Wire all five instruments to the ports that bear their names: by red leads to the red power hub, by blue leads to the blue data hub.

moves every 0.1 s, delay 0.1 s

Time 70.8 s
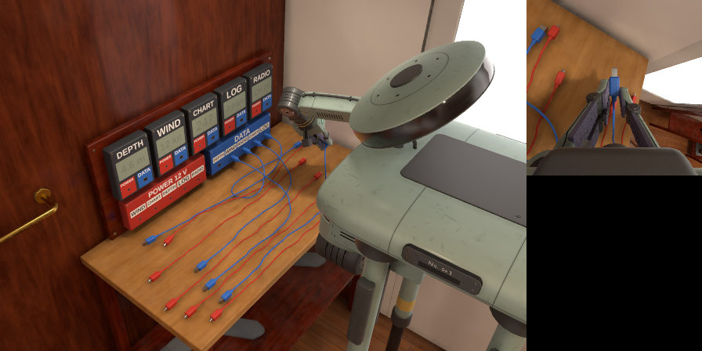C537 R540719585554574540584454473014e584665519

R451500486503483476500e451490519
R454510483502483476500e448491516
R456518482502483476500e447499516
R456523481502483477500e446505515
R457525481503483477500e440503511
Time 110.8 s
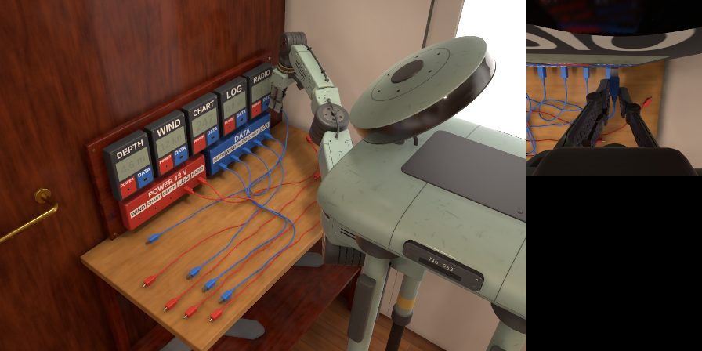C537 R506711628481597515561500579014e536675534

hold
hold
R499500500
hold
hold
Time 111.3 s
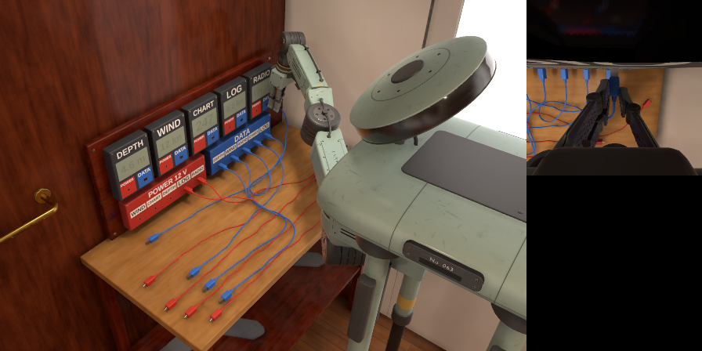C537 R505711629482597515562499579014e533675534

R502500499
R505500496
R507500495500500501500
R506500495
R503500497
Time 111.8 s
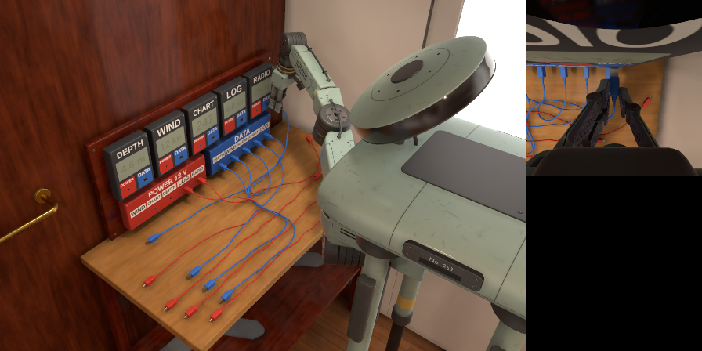C537 R507711627481597515562499579014e545676535

hold
R500500500499500500500
R500500500
hold
hold
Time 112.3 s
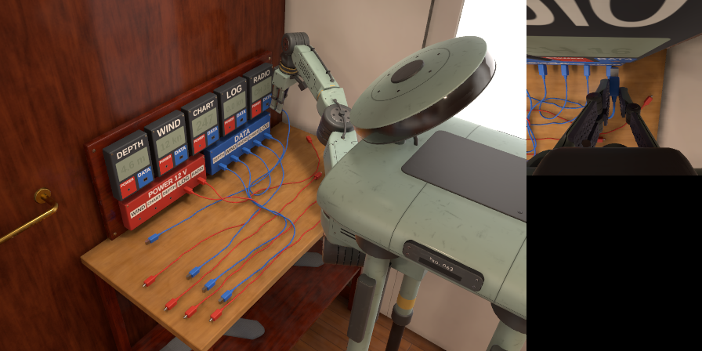C537 R508711627481597515562500579014e545676535

R499500499 B500499500
R497500497 B500496500
R496500495 B500493500
R495500493 B500491500
R493500491 B500489500
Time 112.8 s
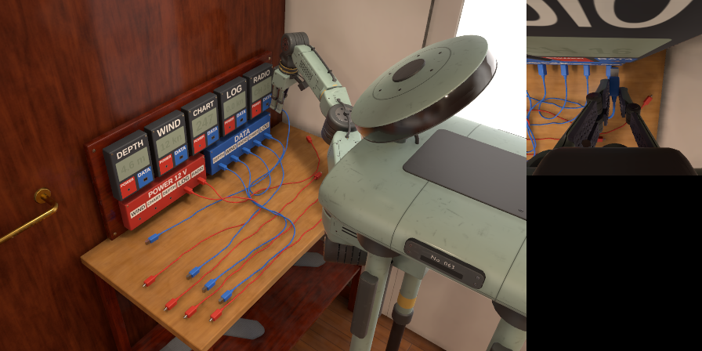C537 R508711627481597515562500579014e550677536

R492500489 B500487500
R492500489 B500486500
R492500489e512498498 B500485500
R491500488 B500485500
R491500488 B500485500
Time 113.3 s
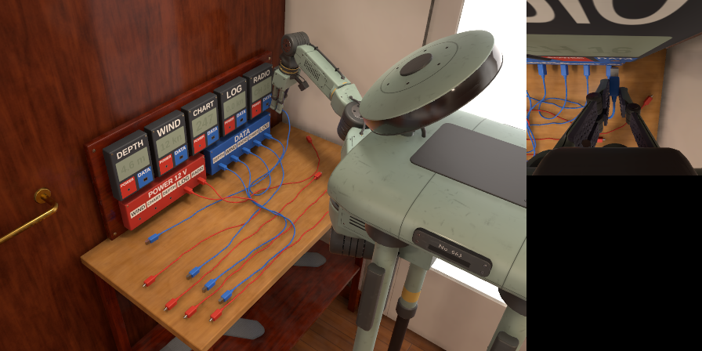C537 R508711627481597515562500579014e562677542

R491500489 B500485500
R492500491 B500487500
R493500491 B500489500
R494500492 B500491500
R496500495 B500493500
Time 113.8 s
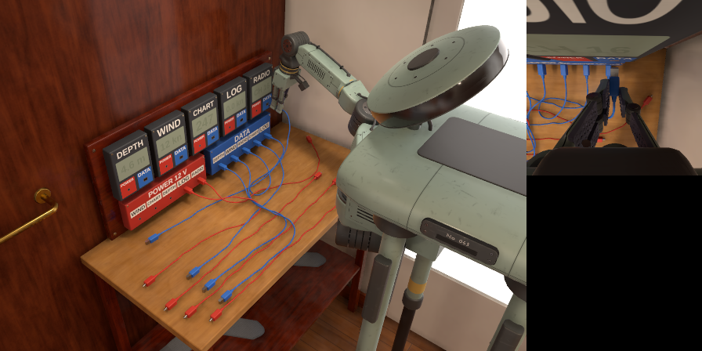C537 R508711627481597515562500579014e569677546

R498500497 B500496500
hold
R499499499
hold
hold
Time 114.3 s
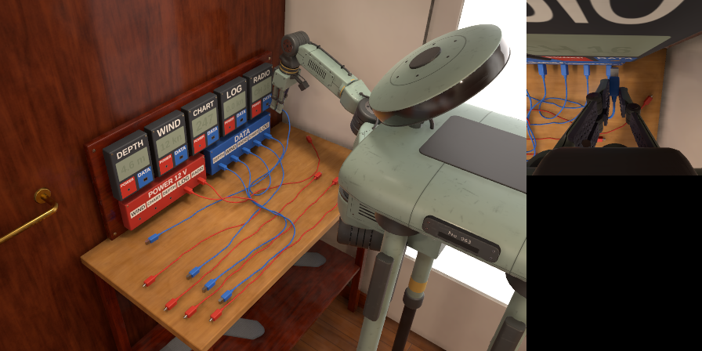C537 R508711627481597515562500579014e570677547

hold
R499499501
R498498503
R497498503
R496499503
R496500503
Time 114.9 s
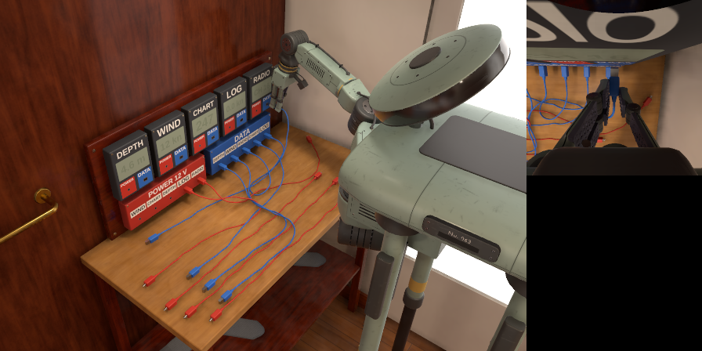C537 R506710628481597514561500579014e567677547

R497500503
R497500503
R496500503501500500500
R495499504
R495498505
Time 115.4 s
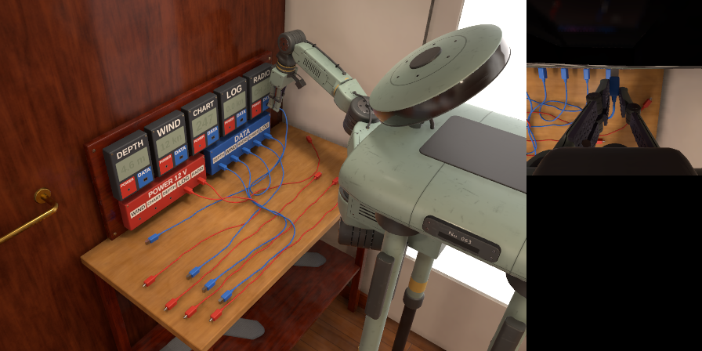C537 R505711629482597514561500579014e564677548

R495498505
R494498505
R494498505
R493499506
R491499507
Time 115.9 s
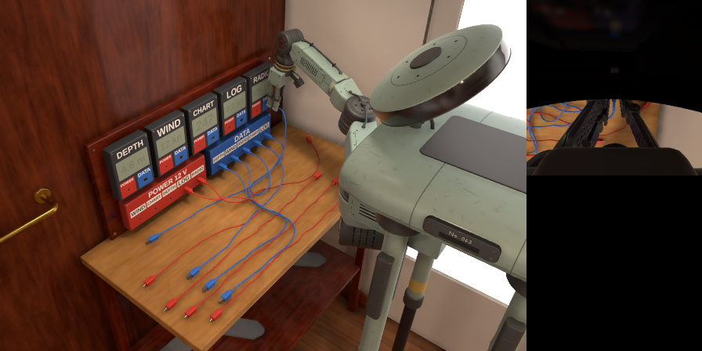C537 R504711630483598513561500579014e560677548

R490499508
R489499509
R499502501500500500500
hold
hold
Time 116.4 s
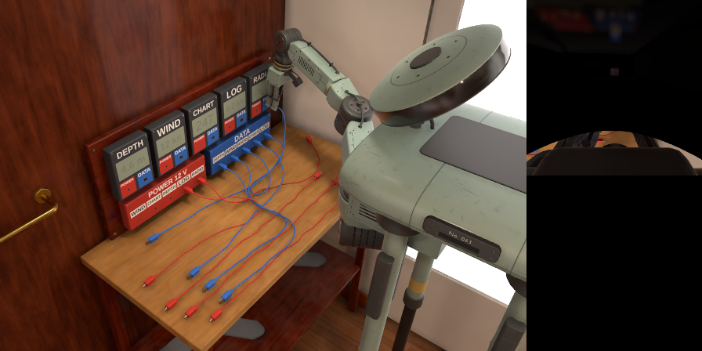C537 R504711630483598513561500579014e559677548

hold
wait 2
R500501500499500499510
R500501500499500499506
R500501500
hold
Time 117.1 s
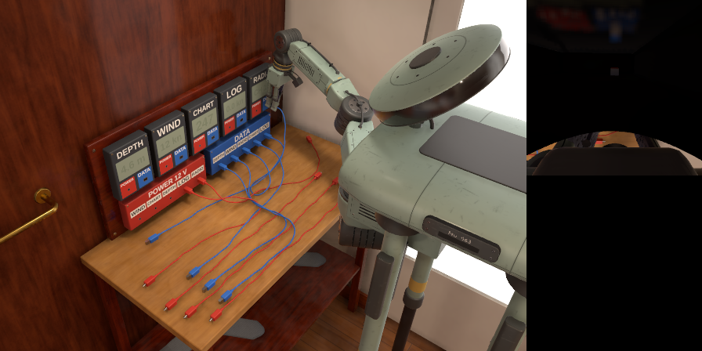C537 R504711630484598512561501579020e558677548

R500499499
R502490498
R504479497
R511475495
R520479493500501500500
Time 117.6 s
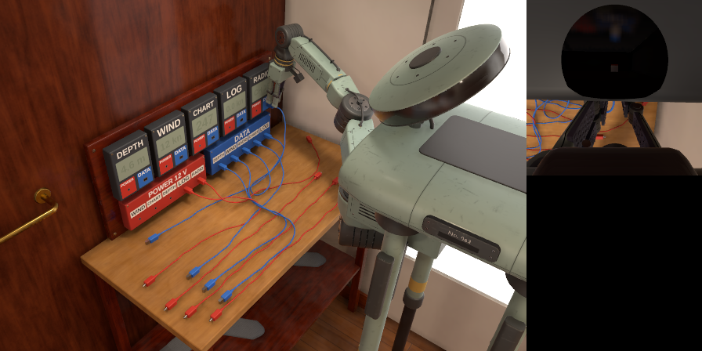C537 R506704629484598512561500579020e559674547

R529497498501507500500
R535517504501514500500e536507497
R537532509500518500500e534513497
R535535511500520500500e528516498
R534537511500520500500e525517498
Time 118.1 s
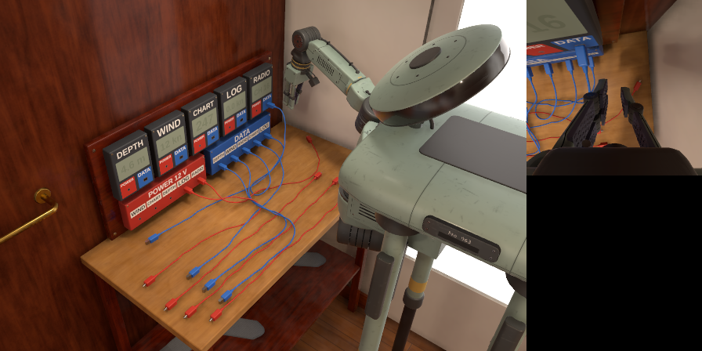C537 R523713631488598517579499561020e575678546

R532536510500520500500
R529537509501519500500
R524535507501517500500
R518533505500514500500
R513531503500510500500e509511498
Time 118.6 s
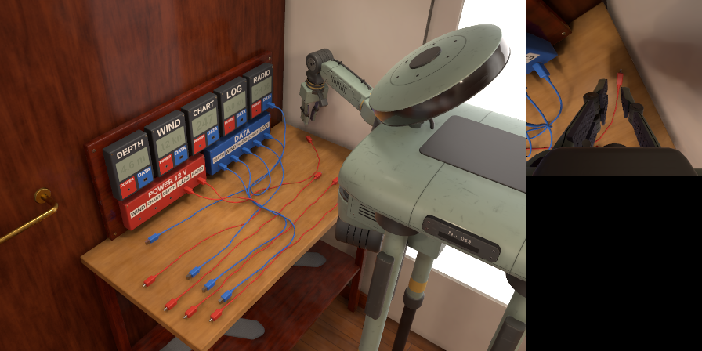C537 R537732635493598521595499533020e585687545

R507525502501506500500e506509500
R504520501
R501512500
hold
hold
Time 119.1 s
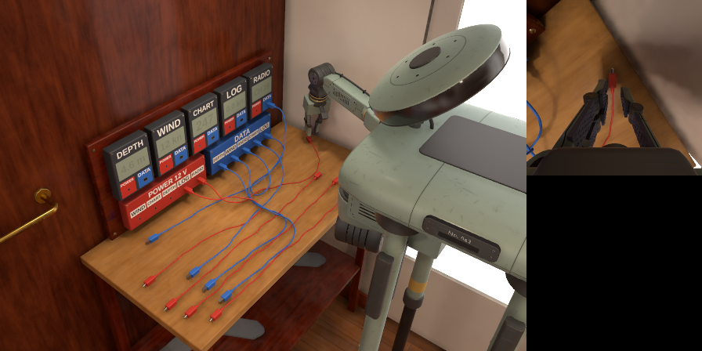C537 R539740636495597522596499528020e587691544

hold
R500500500
hold
R501500500
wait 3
R498509501500501500500
R497518501
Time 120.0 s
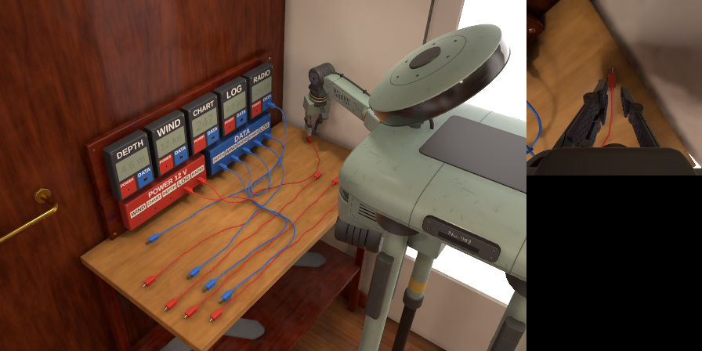C537 R539741636495597522596499527020e587692544

R497523501501502501500
R498520501
R499517500
R499512500
R500506500
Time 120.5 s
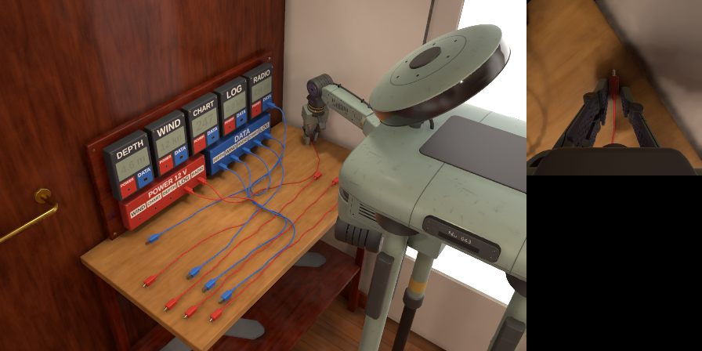C537 R538751636494597523597500525020e587697544

R500502500
hold
hold
R500501500500500500480
hold
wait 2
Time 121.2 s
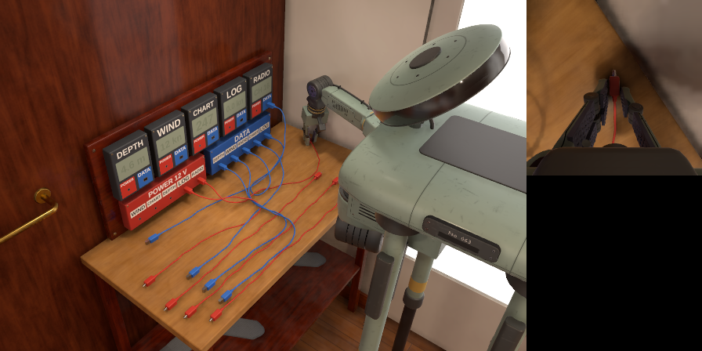C537 R538752636494597523597500525015e587698544

hold
hold
hold
hold
R500494500e500493500
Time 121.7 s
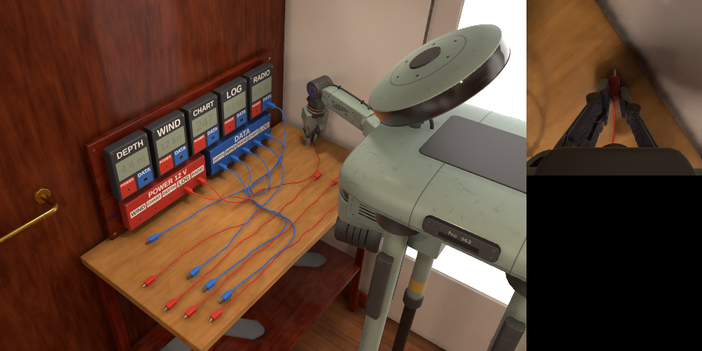C537 R538752636494597523597500525014e587698544

R499483499e500487499
R494469496500498500500e498483501
R487460492500494500500e498481499
R482453489500489500500e496477501
R482453487499485500500e495479500
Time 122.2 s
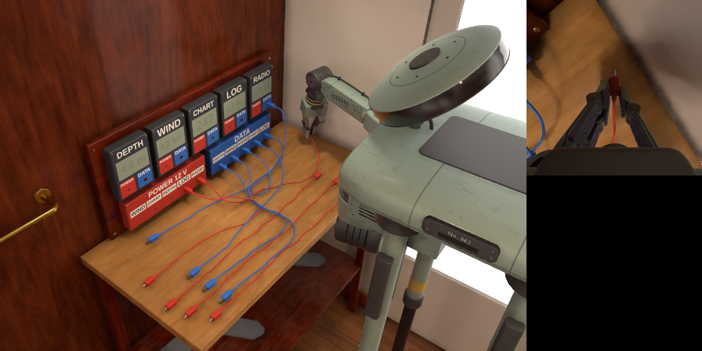C537 R535738634493597523595500531014e587689544

R482448487500483500500e494475499
R484449486500483500500
R483448485499483500500
R481450485499483500500
R474462483500484500500e487481500
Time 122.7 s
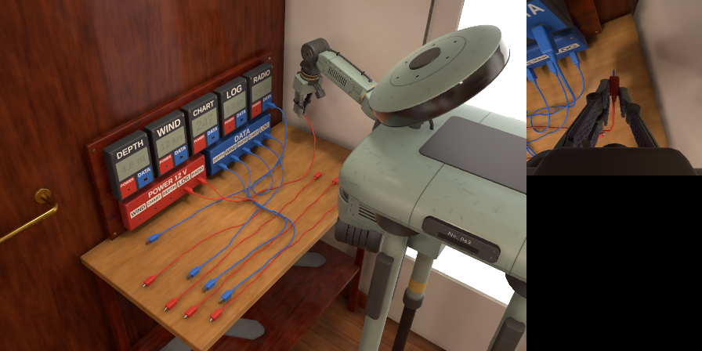C537 R526711627486597519581500558014e582677544

R464479479500484500500e489488501
R460498478500485500500e490499503
R462514480500487500500e492507505
R467521484499491500500
R472519489
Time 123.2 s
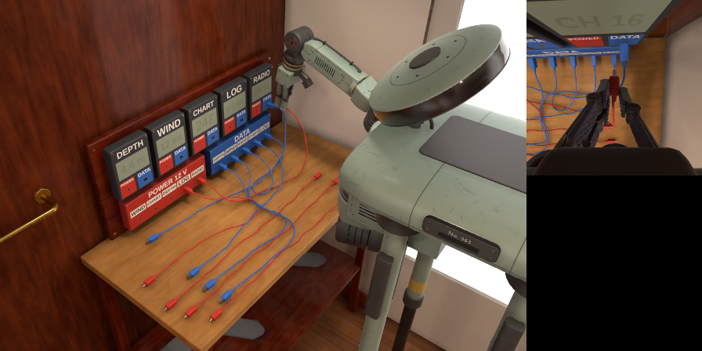C537 R507706616482597515563499578014e577676545

R478513496500499501500
R483507502
R490502505
hold
hold
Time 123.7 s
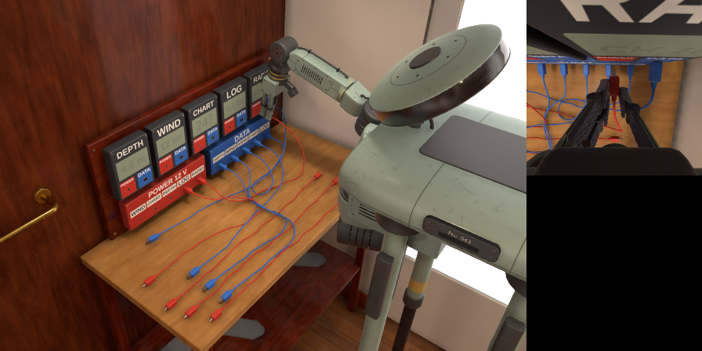C537 R498711615481597514561500579014e572678547

hold
hold
hold
R498500501
R496500503
R496501504
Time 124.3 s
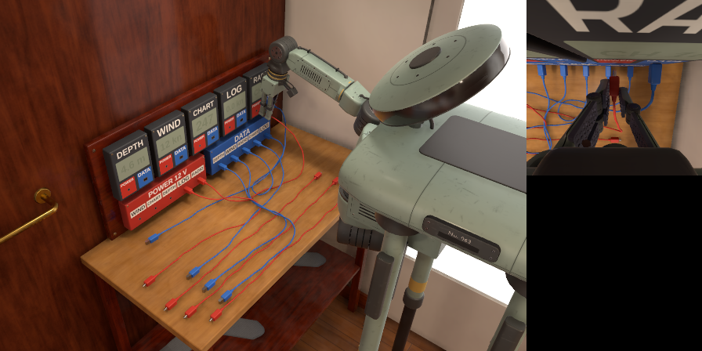C537 R498711616481597515561500579014e571678547

R496501503
R496500503
R496499503
R496500503
R496500503
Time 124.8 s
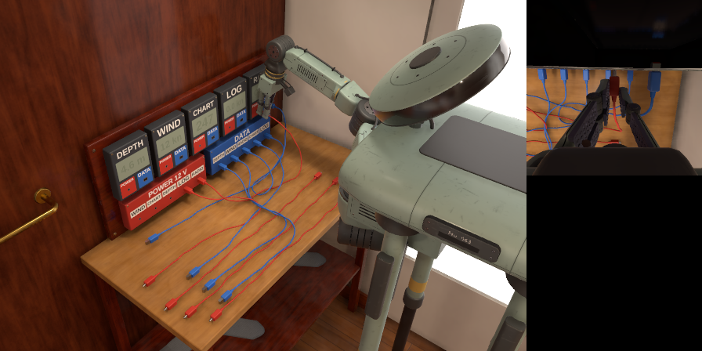C537 R496711617481597514561500579014e568678548

R495500504
R494501505
R494501505
R493501506
R491501507
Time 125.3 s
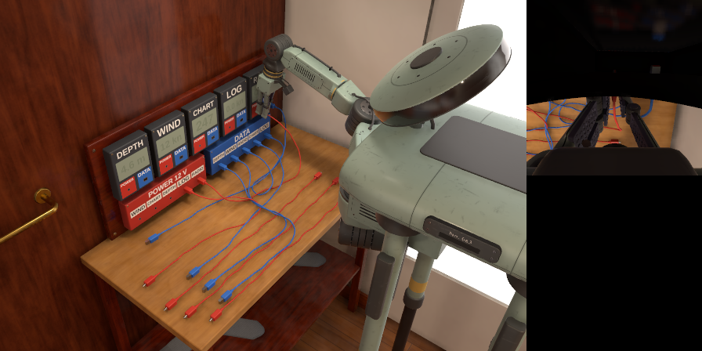C537 R495711618482598513561501579014e565678548

R491501507
R500501500500500500500
R502501499501500501500
hold
hold
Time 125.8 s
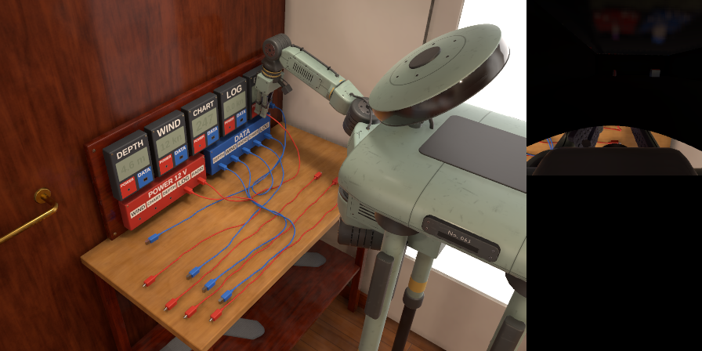C537 R494711619481597514561500579014e566678548

hold
hold
R501500499500500500510
R501500499501500500507
hold
R500500500500500500500
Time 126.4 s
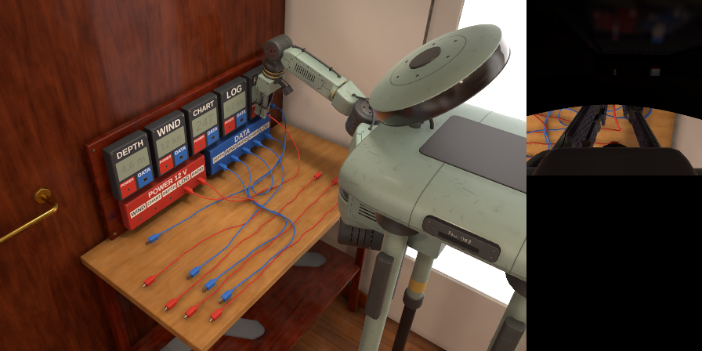C537 R494711618481597515561500579021e567679548

R500498499
R503488497
R508478494
R517474486500499500500
R520475475500497500500e527489492
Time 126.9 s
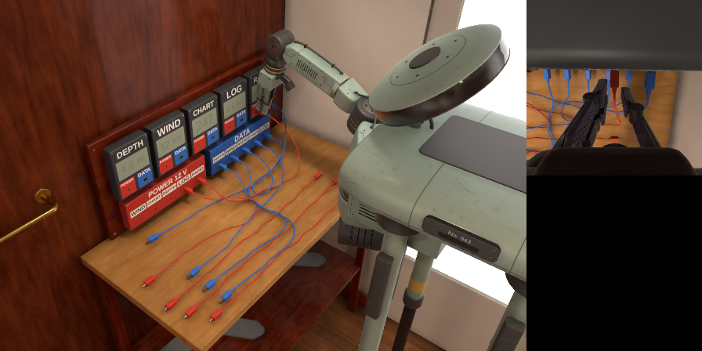C537 R498704615481597515561500579021e570676547

R507481464500490500500e525491492
R489486457499484500500e514495495
R474491455499481500500e502498499
R467494456499480500500e493500502
R465496457499479500500e487500504
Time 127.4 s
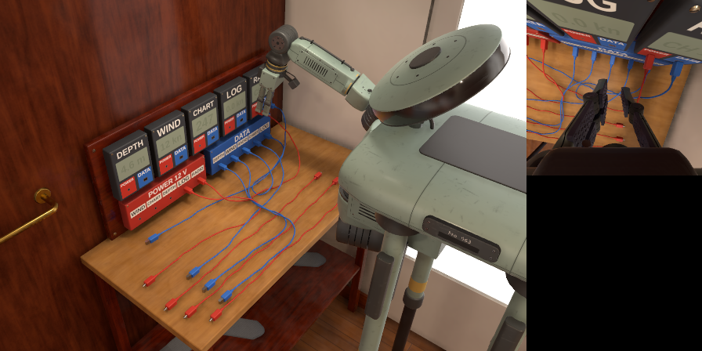C537 R492696594478597510538500593021e576673544

R464496458499479500500e484500504
R464496458499479500500e481500504
R464497459500480500500e479500504
R466500461500481500500e479501504
R470504465499483500500e480503504
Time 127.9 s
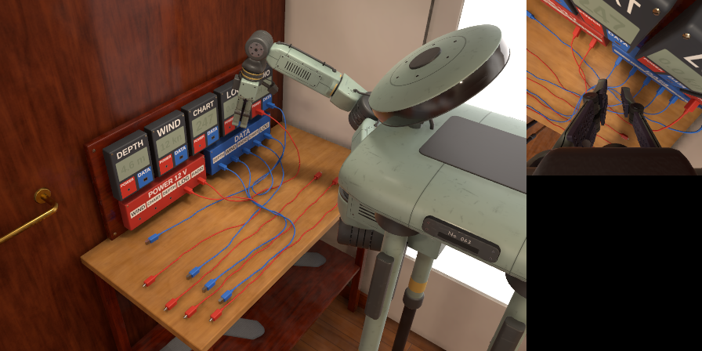C537 R473695572476597501502499600021e566673546

R476510472499487500500
R481516478499491500500
R488519487500495501500
R495518494
R499510498
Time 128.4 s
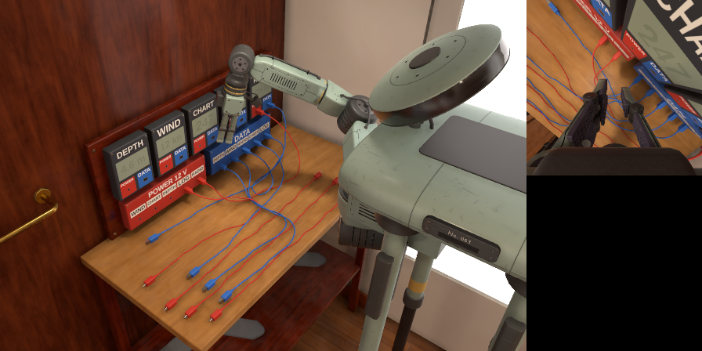C537 R465703562476597497487500599021e562678548

hold
hold
hold
B496503500
B487511500
B475521500
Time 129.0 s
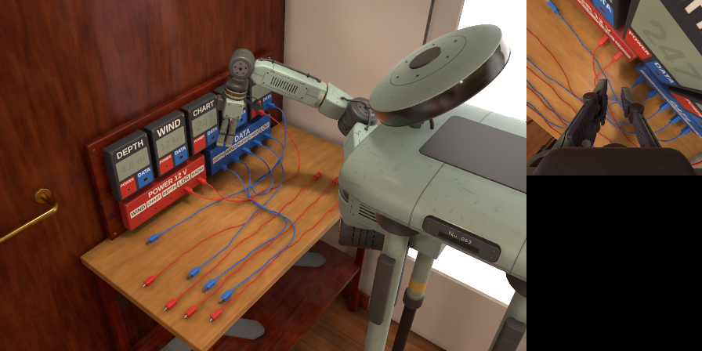C537 R465704560476597496487500599021e562678546

B466529499
B461533499
B463531500
R500501501 B469526500
B480517500
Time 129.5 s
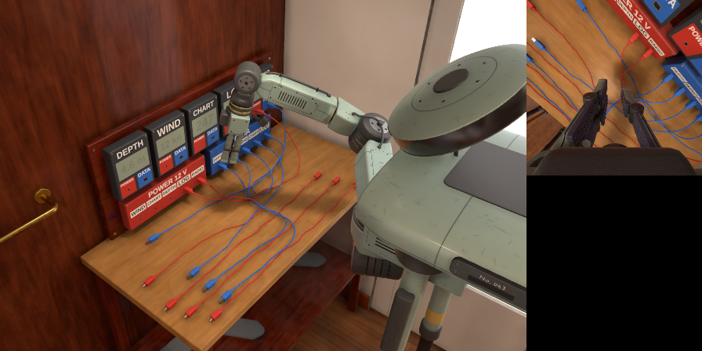C537 R470703536476597497487500599021e567678522

hold
hold
hold
hold
hold
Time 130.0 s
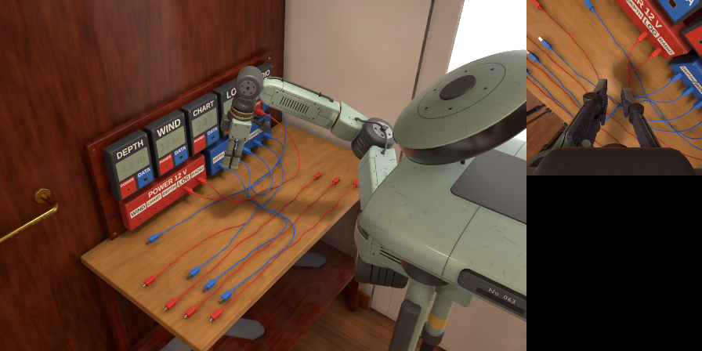C537 R471703534476597497487500599021e568678520

hold
R498501500
R491504496500499500500
R482509491500497500500
R472517488500492500500
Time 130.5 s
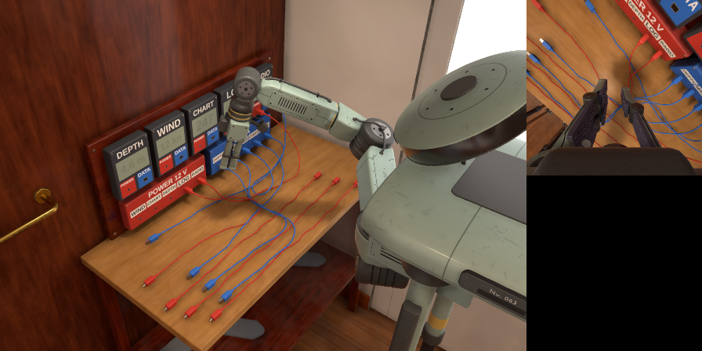C537 R467705532476597496485500599021e565679520

R466522485500487500500
R462525483500485500500e467510502
R459526481500483500500e465508499
R459526481500483500500
R458527481500483500500
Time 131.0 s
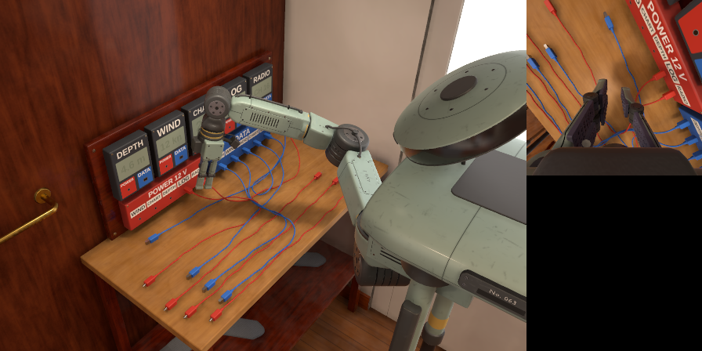C537 R447718523479597489459501591021e546685521

R458527481501483501500
R459526481501483501500
R461526482500484501500e461510490
R464525484500486500500
R469523486501489501500
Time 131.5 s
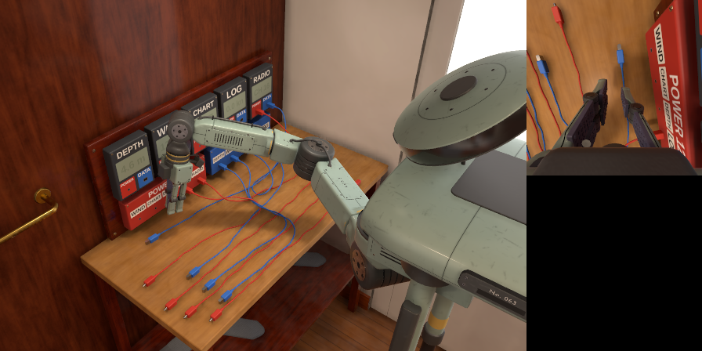C537 R426732514483597484434501575021e524691515

R474521488501492501500
R482518492500496501500
R489515495
R494510498
hold
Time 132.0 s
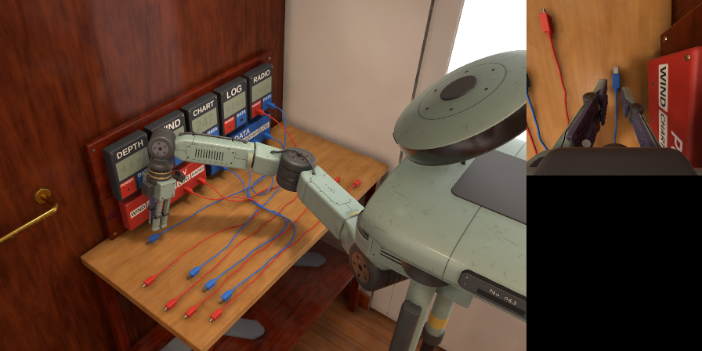C537 R417741509483597482428500570021e516696511

hold
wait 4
R500500501
hold
hold
hold
